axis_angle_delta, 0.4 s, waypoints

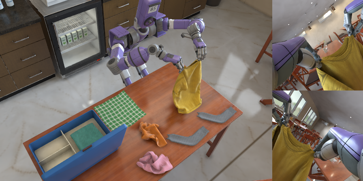R 650 -105 369, 54 25 -80, 73 34 60, 0, tips 14 43 124, 22 52 126, 5 46 124, -13 47 122. L 649 63 371, 54 -25 -80, -73 34 -60, 0, tips 15 -42 125, 21 -53 126, 3 -49 126, -13 -47 121. Base. Camera 1343 -1045 1486, -49 41 -77, 61 79 3

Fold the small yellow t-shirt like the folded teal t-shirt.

right position: -1.9 0.0 -1.3; rotation: -0.40 0.80 0.45 3.2; thumb: 0.5 3.2 -1.8; index: -0.3 -2.3 -1.1; middle: 0.0 -0.8 -0.5; ring: 0.0 0.0 0.0
left position: -1.8 0.0 -1.3; rotation: 0.44 0.63 -0.64 3.0; thumb: 0.4 -3.6 -1.8; index: -0.1 2.3 -1.0; middle: 0.2 1.0 -0.5; ring: 0.0 0.0 0.0
base: 0.0 0.0 0.0
